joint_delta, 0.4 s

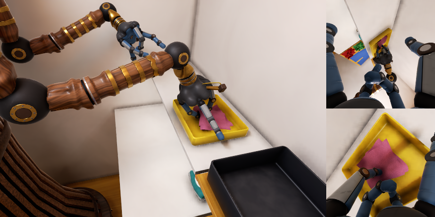R joints -9 13 2 90 -7 -74 -165, 767 -178 1168, 48 -5 -88, -87 12 -48, 0, tips 0 -7 177, 153 0 150, 0 13 180, 26 0 114. L joints -20 -3 32 115 57 -85 -160, 621 124 1325, 45 -75 -49, 89 45 13, 91, tips 0 101 179, 139 0 161, 0 -9 179, 26 0 113. Torso joints 818. Camera 395 -660 1615, 30 75 -59, 94 -35 3

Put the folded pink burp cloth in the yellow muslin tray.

R500500500500500500500507t500488502i500500500m500496498r500500500 L500500500500500500500501i500500499m500500500r499500500
